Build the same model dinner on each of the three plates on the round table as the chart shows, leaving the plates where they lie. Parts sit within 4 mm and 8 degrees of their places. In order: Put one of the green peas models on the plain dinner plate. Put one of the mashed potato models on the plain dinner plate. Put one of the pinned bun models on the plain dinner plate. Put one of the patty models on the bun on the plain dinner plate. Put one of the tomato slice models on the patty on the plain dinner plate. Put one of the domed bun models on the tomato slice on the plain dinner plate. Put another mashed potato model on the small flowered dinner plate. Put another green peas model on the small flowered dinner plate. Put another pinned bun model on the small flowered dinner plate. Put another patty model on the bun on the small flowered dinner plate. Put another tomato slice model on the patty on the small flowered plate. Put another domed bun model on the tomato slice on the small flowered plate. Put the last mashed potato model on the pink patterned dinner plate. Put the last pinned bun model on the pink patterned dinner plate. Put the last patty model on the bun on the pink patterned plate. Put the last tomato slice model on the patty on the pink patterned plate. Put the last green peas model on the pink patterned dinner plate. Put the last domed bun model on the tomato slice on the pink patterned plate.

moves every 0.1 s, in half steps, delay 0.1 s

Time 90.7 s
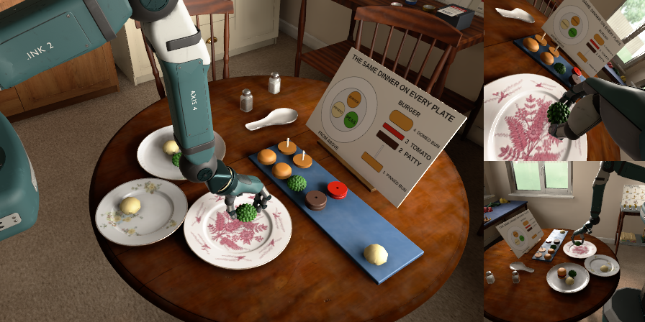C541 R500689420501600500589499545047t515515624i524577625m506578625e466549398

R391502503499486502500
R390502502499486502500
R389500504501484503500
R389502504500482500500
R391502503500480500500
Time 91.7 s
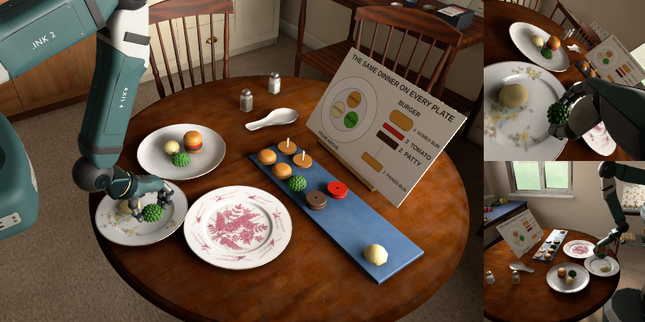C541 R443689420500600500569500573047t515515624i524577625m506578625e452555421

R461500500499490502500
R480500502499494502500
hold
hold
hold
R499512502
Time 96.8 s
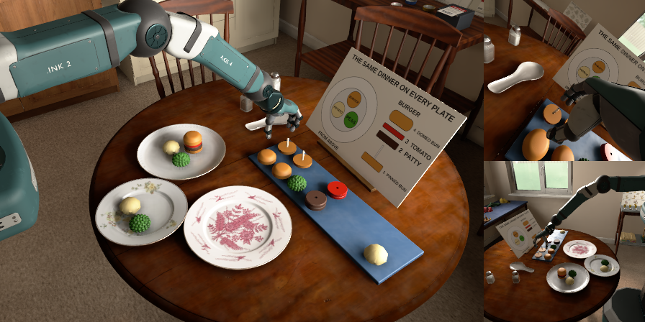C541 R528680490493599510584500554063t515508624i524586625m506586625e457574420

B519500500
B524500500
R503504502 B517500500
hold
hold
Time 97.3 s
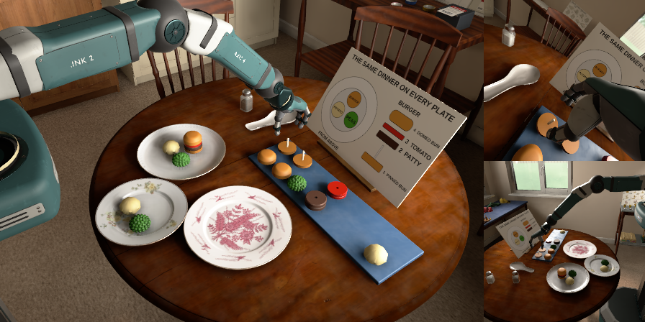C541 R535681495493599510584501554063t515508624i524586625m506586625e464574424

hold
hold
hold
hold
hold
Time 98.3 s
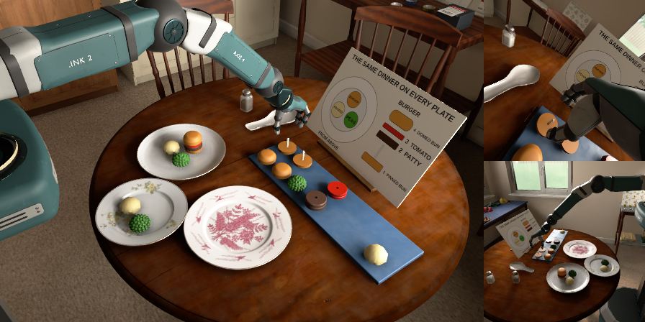C541 R534680494493599510584500554063t515508624i524586625m506586625e464574424

R501534498
R501536498
R501536498
R501536498
R500536500
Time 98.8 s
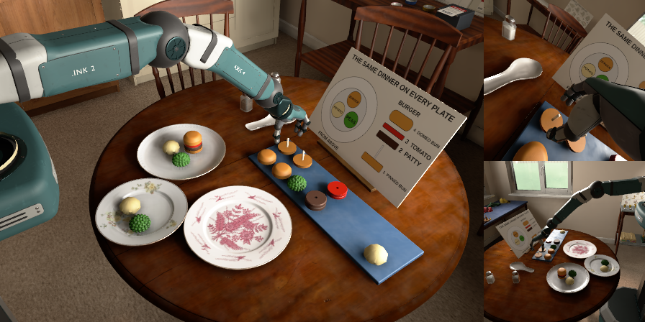C541 R535689494493599510584500554063t515508624i524586625m506586625e464582424

R500534500
R500530500
R501522498
R501512498
hold
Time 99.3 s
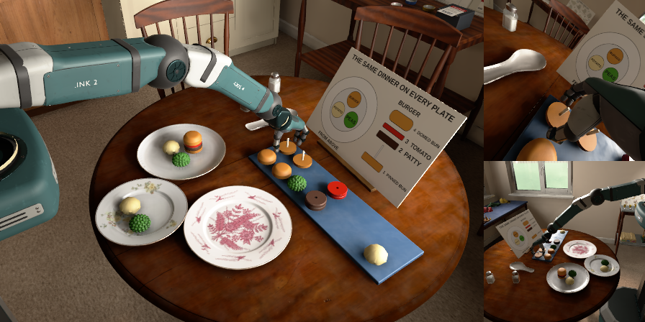C541 R535697494493599510584500554063t515508624i524586625m506586625e463592423

hold
Rt500505500i500495500m500495500
hold
Rt500505500i500495500m500495500
Rt500504500i500495500m500495500
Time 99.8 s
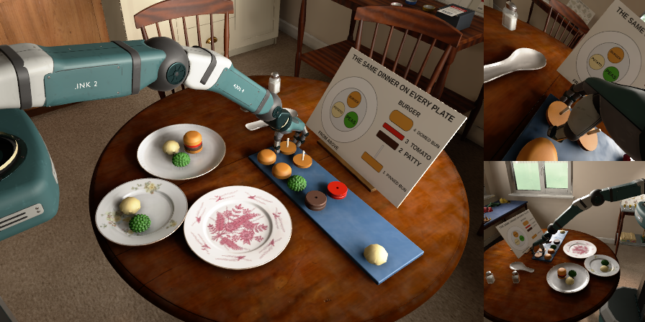C541 R535698494494599510584500554055t515512624i524582625m506582625e463593423

Rt500504500i500495500m500495500
Rt500499500i500499500m501500500
Rt500505500i500499500m500499500
Rt500512499i499496500m500496499
Rt501516498i499494499m499493498
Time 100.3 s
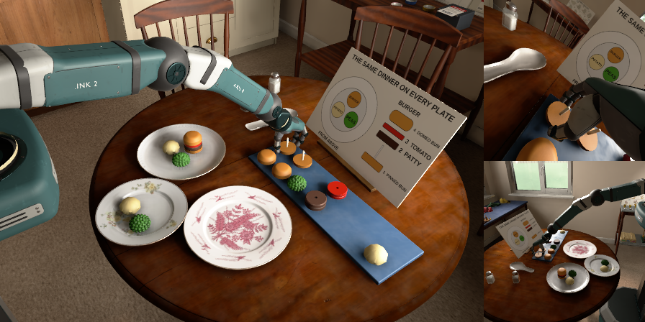C541 R535698494494599510584500554052t515513625i524579626m507580626e463593423

Ri499493499
Rt501515498i499491499m500491498
hold
hold
R500486500
R497470498
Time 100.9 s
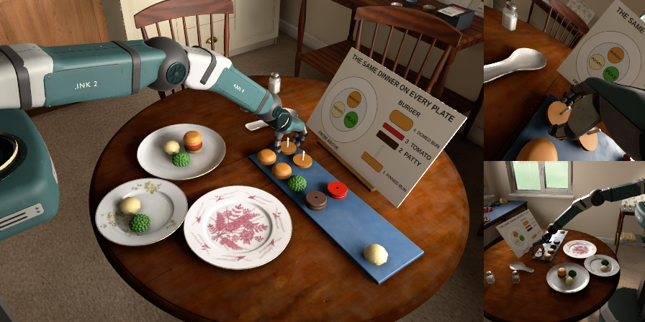C541 R535698494493599510584500554049t515514624i524578625m506579625e463593423

R483462490
R464460479
R442464464
R426472452500498500500
R416482446
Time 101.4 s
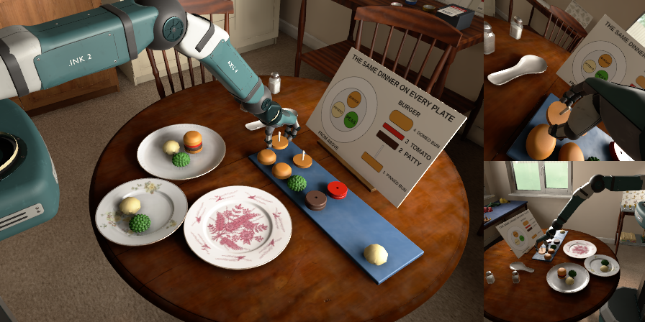C541 R526688488494599511584499554049t515514624i524578625m506579625e464573425

R411490445499496502500
R410498444
R409502442499496502500
R408504443499496502500
R410504444499496502500
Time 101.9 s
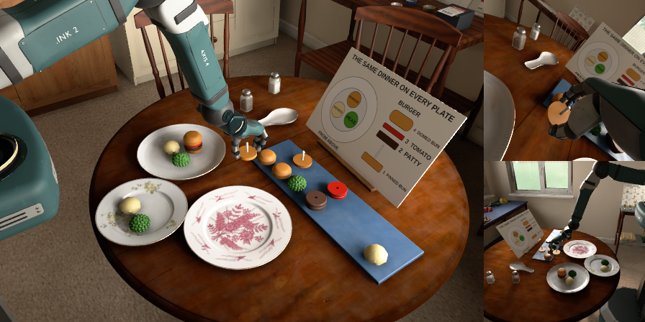C541 R502686472494599511582499557049t515514624i524578625m506579625e460554424

R410506444499494502500
R408506443499494502500
R410504444499494502500
R408504443499494502500
R410506444500494500500
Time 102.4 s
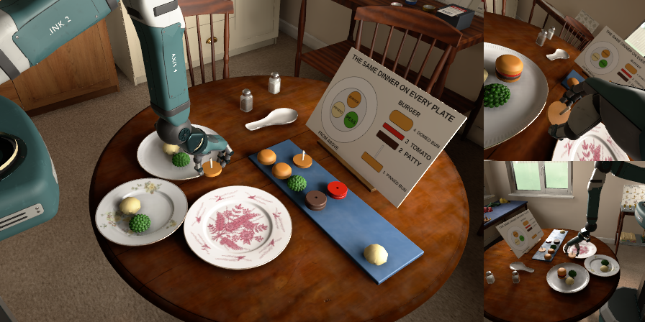C541 R477687457493599510579500561049t515514624i524578625m506579625e456548425

R410506444500492500500
R411506445499492502500
R413506446499492502500
R424506453499492502500
R437504461500492500500
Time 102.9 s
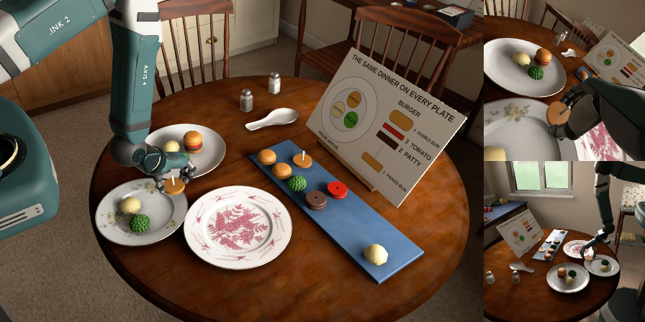C541 R454688441492599509575500566049t515514624i524578625m506579625e452550430

R453502473500494500500
R468500483500496500500
R482500492
hold
R500500500499500502500
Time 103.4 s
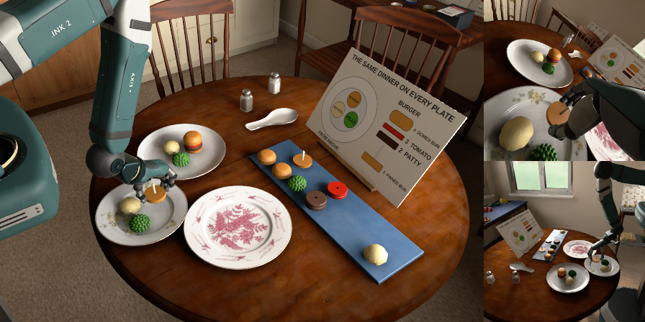C541 R445689436492599509572500569049t515514624i524578625m506579625e450554433

hold
hold
R500512500
R499526502
R501534503
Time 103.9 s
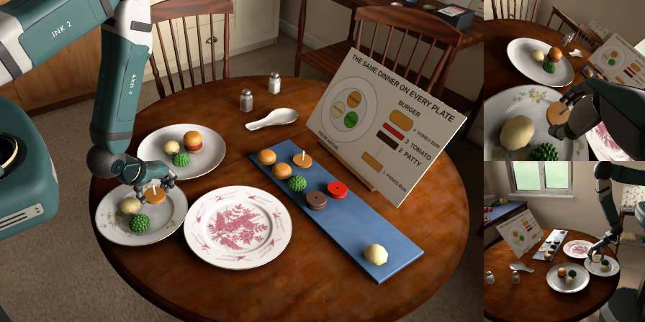C541 R445691436491599509572500569049t515514624i524578625m506579625e450555434

R500538500
R501532498
R500520500t501512498i500494499m500494499
R500508500t500504500i500498500m500498500
Rt500499500i500501500m500501500
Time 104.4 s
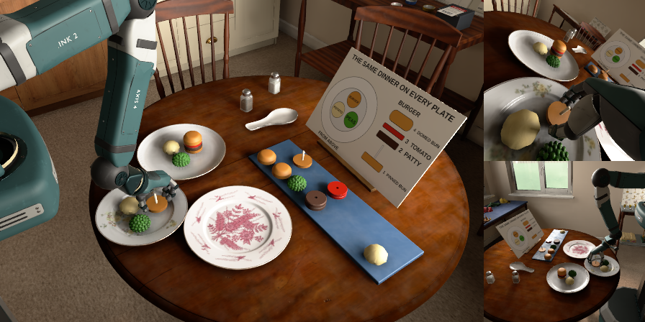C541 R445698436491599509572500569050t515514624i524578625m506579625e451564435

Rt500497500i500503500m500503500
Rt500497500i500504500m500504500
hold
hold
Rm500503500
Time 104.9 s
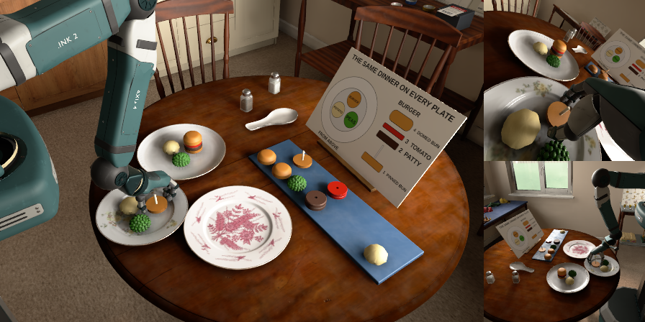C541 R445698436491599509572500569057t515510624i524582626m506581625e451564435

Rm500503500
Rm500503500
Rm500503500
R500498500m500503500
R500484500
R502470501
R509464501500502500500i500501500m500499500
R520468498500504500500t500498500i500503500m500501500
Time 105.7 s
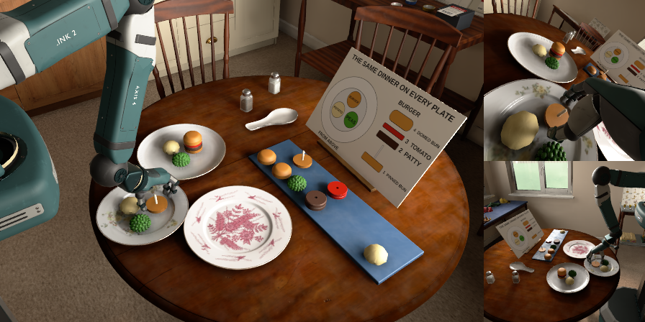C541 R445695436491599509572500569059t515510625i524583626m507585625e450561435

R542480499500510500500
R564492501500516500500m500501500
R588498501498518499500
R600500499498518496500
R608498499498518496500
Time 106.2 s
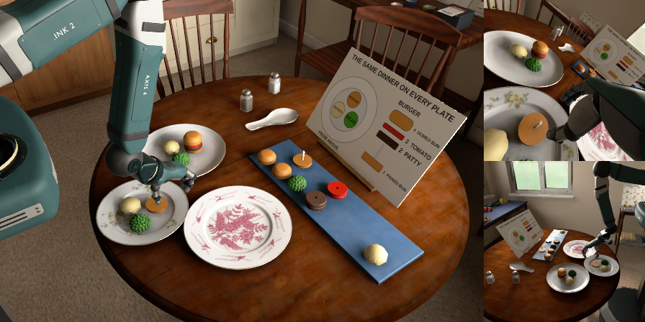C541 R458690436493599509579500561062t515508625i524585626m507586625e457553427

R611494501497516498500
R611492501495512497500
R612492499496510495500
R612492499496508495500
R612494499495508497500
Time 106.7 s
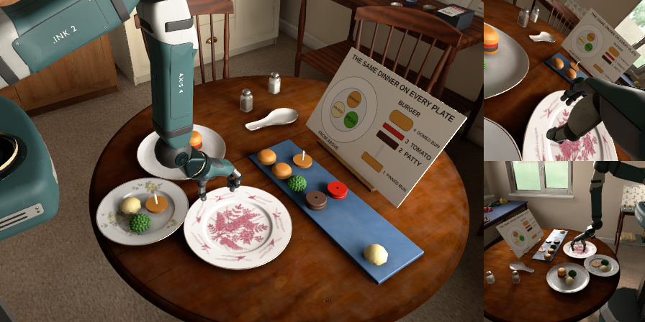C541 R488689437496600507587500550062t515508625i524585626m507586625e465549415

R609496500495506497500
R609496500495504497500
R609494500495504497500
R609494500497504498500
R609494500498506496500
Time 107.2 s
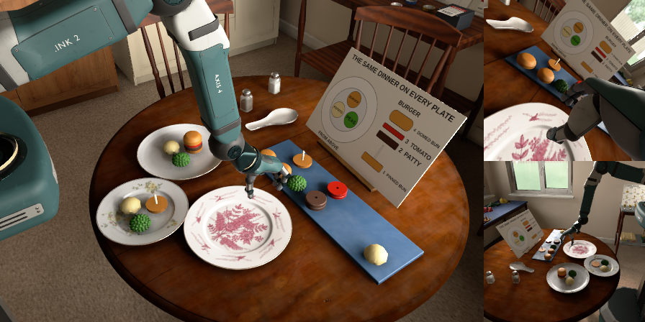C541 R518688438498600502589501546062t515508625i524585626m507586625e471551407

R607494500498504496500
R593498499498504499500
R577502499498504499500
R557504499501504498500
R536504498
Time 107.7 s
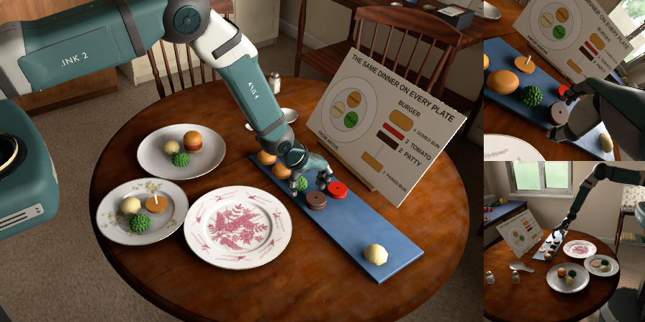C541 R544687438499600500591501542062t515508625i524585626m507586625e476561403

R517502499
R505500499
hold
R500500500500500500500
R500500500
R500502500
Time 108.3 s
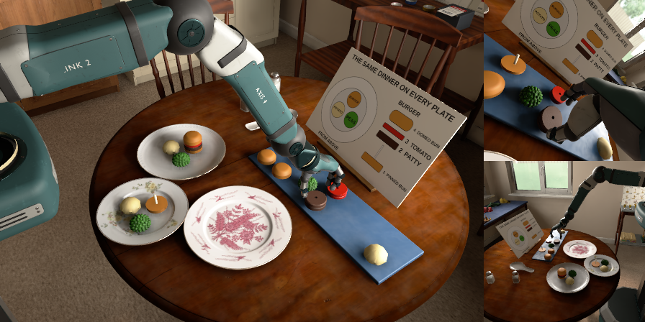C541 R549688438500600500591500540062t515508625i524585626m507586625e477564402

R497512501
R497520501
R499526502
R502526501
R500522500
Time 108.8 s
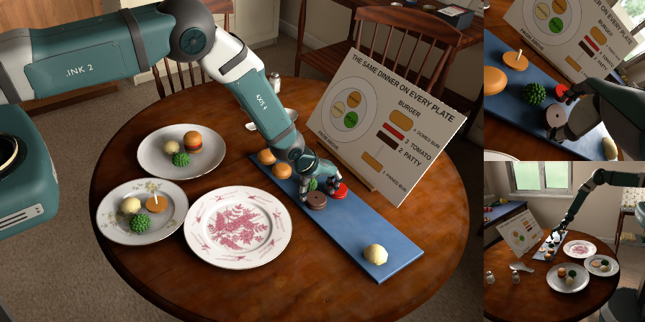C541 R549692438500600500591500541062t515508625i524585626m507586625e478567402

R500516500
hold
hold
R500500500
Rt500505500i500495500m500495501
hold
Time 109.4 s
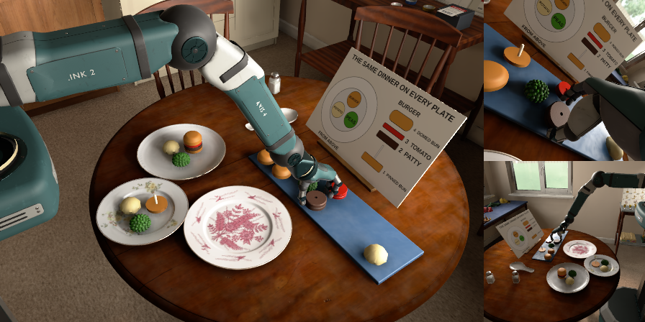C541 R549696438500600500591500541062t515508625i524585626m507586625e478571402

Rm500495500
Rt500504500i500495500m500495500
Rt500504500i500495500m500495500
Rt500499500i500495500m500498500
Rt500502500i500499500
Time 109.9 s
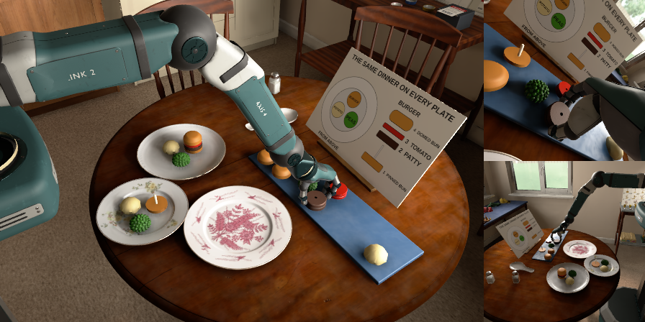C541 R549696438500600500591500541050t515513625i524578626m507579626e478571402

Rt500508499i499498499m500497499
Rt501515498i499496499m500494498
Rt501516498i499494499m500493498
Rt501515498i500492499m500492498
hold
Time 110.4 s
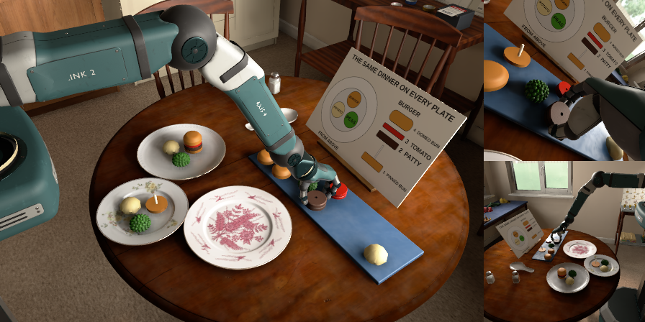C541 R549696438500600500591500541048t515515624i524578625m507578625e478571402

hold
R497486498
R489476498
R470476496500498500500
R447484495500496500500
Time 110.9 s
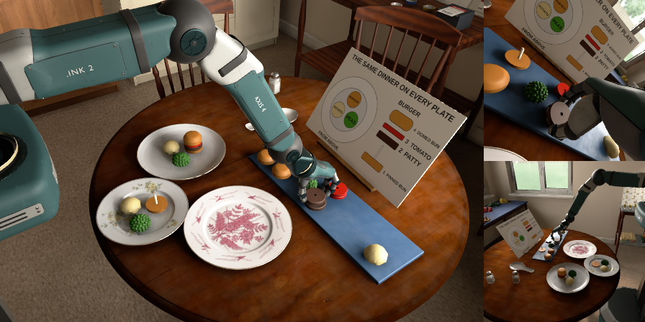C541 R547692438500600500591500541048t515514624i524577625m507578625e478568402

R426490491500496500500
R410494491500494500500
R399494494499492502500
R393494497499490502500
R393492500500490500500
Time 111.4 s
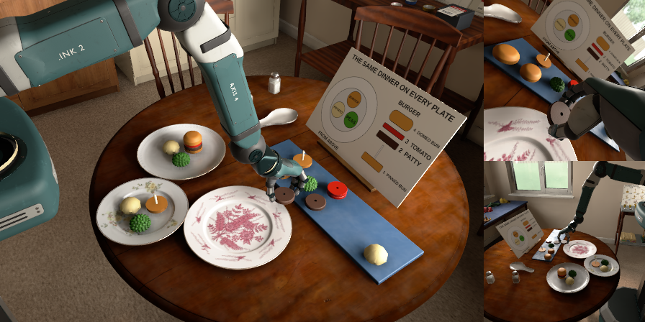C541 R524690436500600500589500546048t515514624i524577625m507578625e474556405

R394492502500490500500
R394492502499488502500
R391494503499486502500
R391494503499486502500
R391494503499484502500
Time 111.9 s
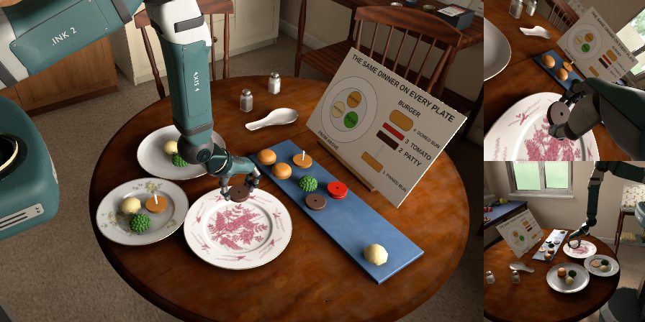C541 R495688435501600500583499556048t515514624i524577625m507578625e467548411

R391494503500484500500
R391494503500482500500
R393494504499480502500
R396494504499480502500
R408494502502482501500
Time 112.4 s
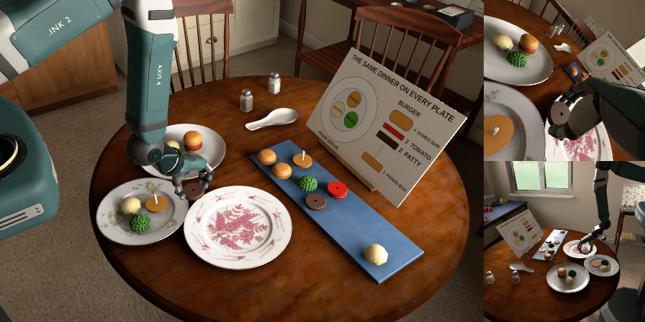C541 R467686435501600500572500569048t515514624i524577625m507578625e459546421

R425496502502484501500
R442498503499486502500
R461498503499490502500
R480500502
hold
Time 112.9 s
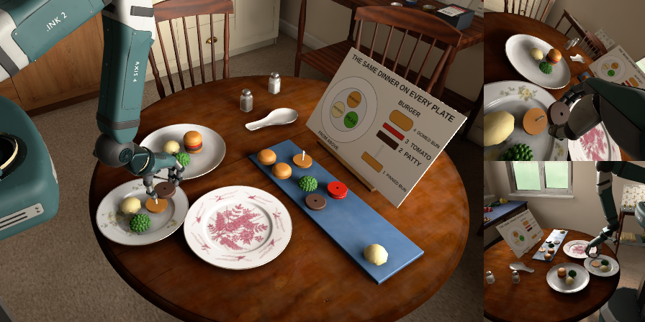C541 R451685435500600500563500578048t515514624i524577625m507578625e451547429

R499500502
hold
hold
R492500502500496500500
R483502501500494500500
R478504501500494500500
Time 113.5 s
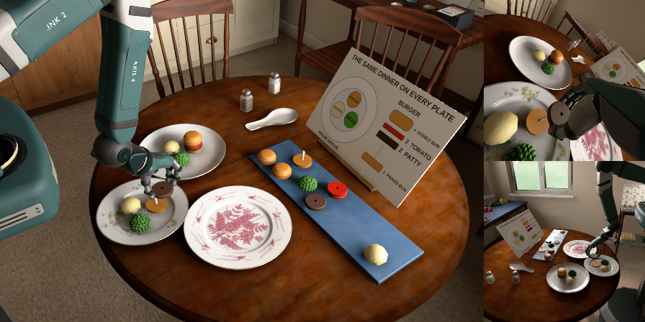C541 R449685436500600500562500579048t515514624i524577625m507578625e450547430

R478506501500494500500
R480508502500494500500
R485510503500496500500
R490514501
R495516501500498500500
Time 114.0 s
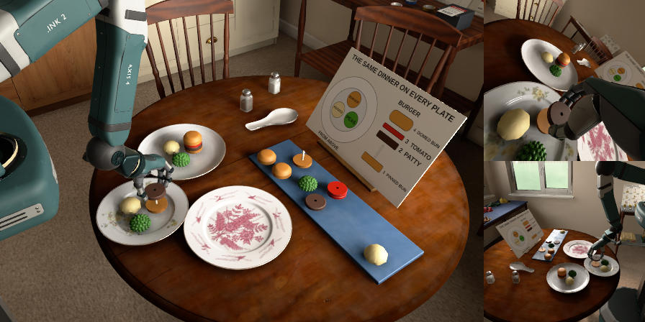C541 R445687436500600500558500581048t515514624i524577625m507578625e447550433

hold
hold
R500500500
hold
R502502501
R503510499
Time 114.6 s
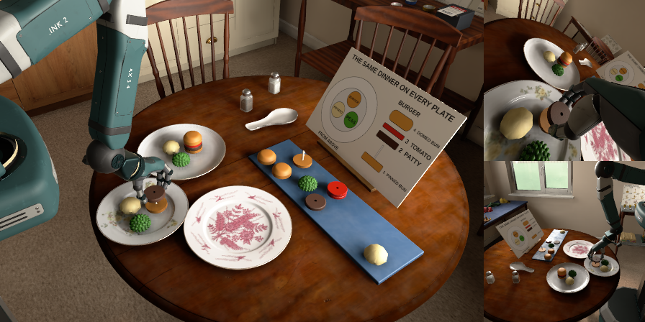C541 R444689437500600500557500582048t515514624i524577625m507578625e447553435

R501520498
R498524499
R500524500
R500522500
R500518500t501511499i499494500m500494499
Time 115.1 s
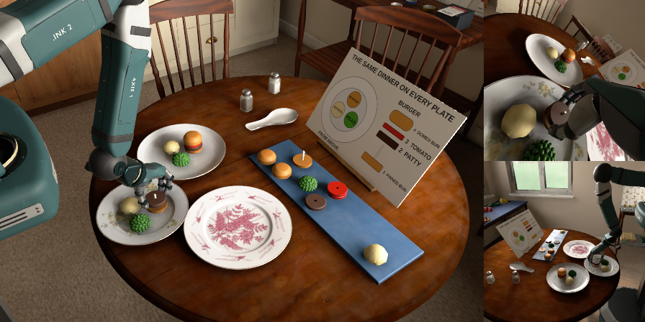C541 R444695436500600500557500582048t515514624i524577625m507578625e448558436

Rt500504500i500498500m500498500
R500502500t500499500i500501500m500501500
Rt500497500i500503500m500503500
Rt500496500i500504500m500504500
hold
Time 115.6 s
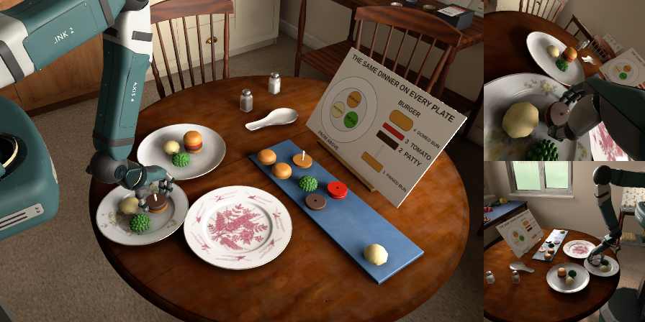C541 R444696437500600500557500582053t515512624i524579625m507580625e449561436

Rt500498500i500503500m500502500
hold
Rt500501500
Ri499501500
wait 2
R500484500
R503470499500502500500
R515466502500504500500
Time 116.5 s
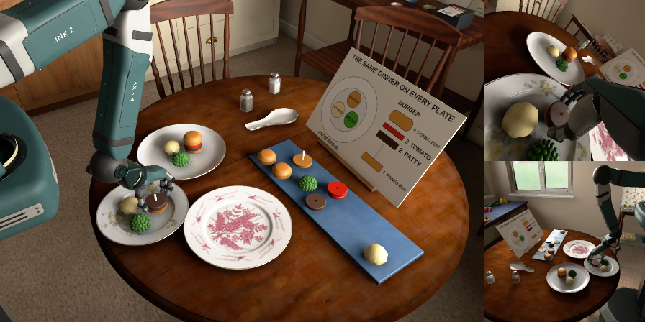C541 R444695436500600500557500582057t515511624i524583625m507583625e448560436

R531472502500508500500t500497500i500503500m500503500
R554484504500514500500
R576494505500518500500t500498500i500502500
R595498508500520500500
R607498507500522500500
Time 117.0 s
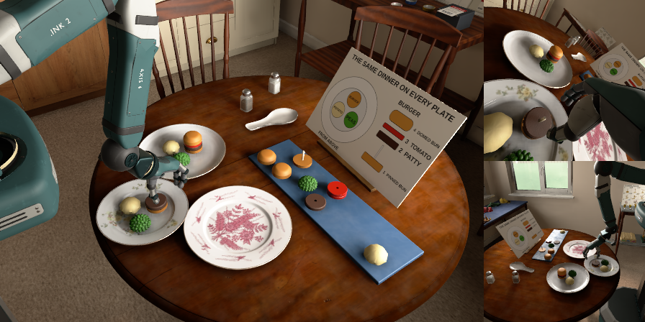C541 R455689438500600500565500576062t515508624i524585625m507585625e453551429

R613496509500520500500
R613494509500518500500
R614492507501516498500
R614492507501516498500
R614492507500514500500
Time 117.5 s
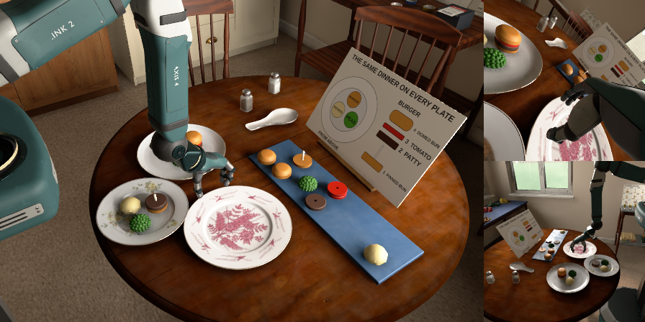C541 R484688441500600500578500563062t515508624i524585625m507586625e462548418

R612494508500514500500
R612494508501512498500
R612496508501510498500
R613496506500510500500
R612496508500510500500
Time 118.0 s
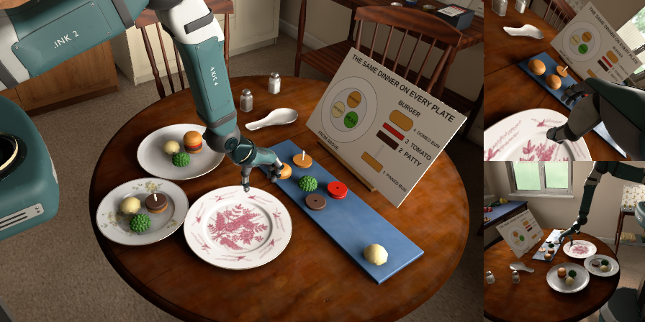C541 R515687443500600500585500553062t515508624i524585625m507586625e469551411

R611498509501508498500
R611500509501508498500
R611504509501506498500
R608508510501506498500
R594510509501506498500
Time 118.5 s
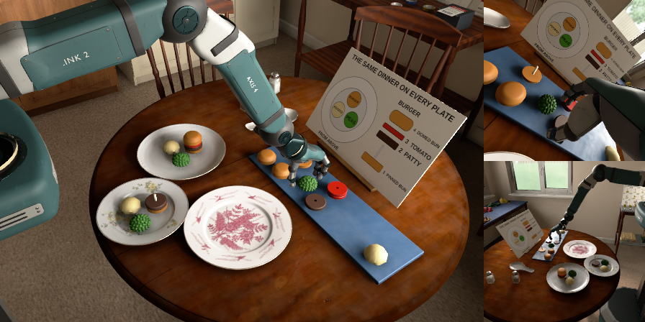C541 R545687446499600500589501546062t515508624i524585625m507586625e475563406

R579510507
R558506504501502498500
R538504502501502498500
R518502501
hold
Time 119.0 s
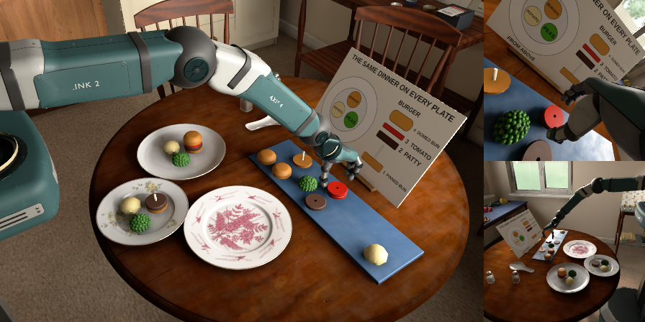C541 R564689448499600500591501542062t515508624i524585625m507586625e478580404

hold
hold
R503510499
R502520501
R500528500
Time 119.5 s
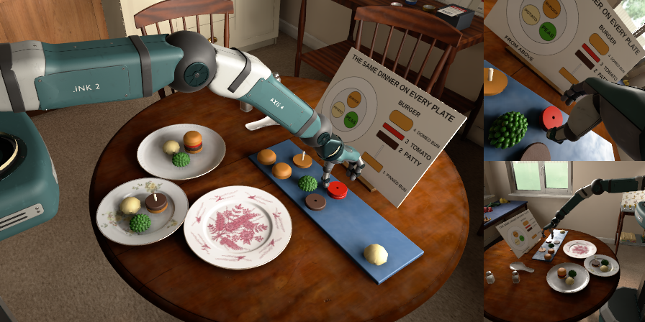C541 R565690448500600500591500542062t515508624i524585625m507586625e478582404

R498528499
R500522500
R500516500
R500510500
hold
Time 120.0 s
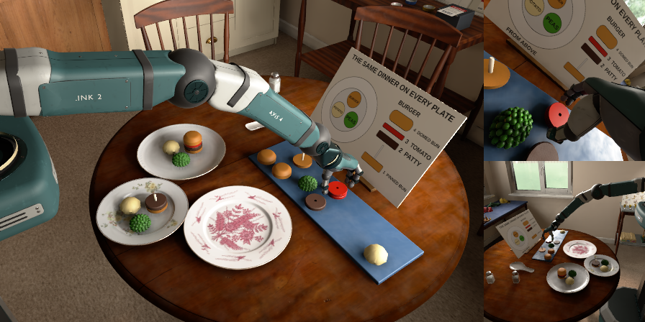C541 R565696448500600500591500542062t515508624i524585625m507586625e477589403

hold
Rt500505500i500495500m499495500
hold
Rt500505500i500495500m500495500
Rt500504500i500495500m500495500
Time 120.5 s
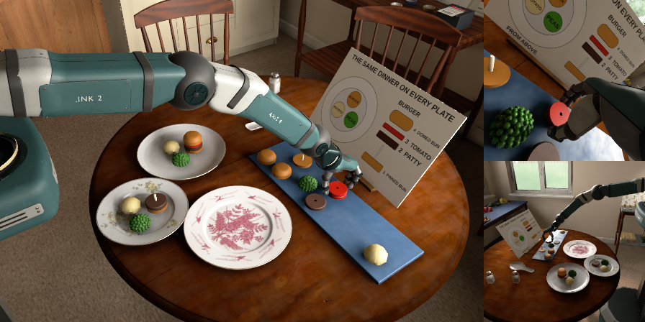C541 R565697448500600500591500542054t515512624i524581625m506582625e477590403

Rt500504500i500495500m500495500
Rt500504500i500495500m500495500
Rt500499500i500498500m500500499
Rt500505499m500498499
Rt501511499i500496500m500496499
Rt501516498i500494499m500493499
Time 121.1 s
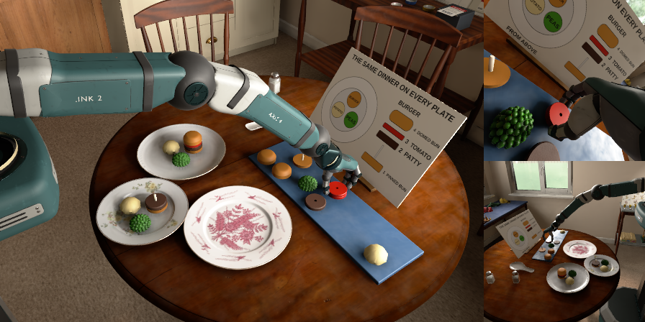C541 R565697448500600500591500542049t515513624i524577626m506578625e477590403

Ri499493499
Rt501515498i499491499m500491499
hold
Ri499492499m500492498
hold
R498498499
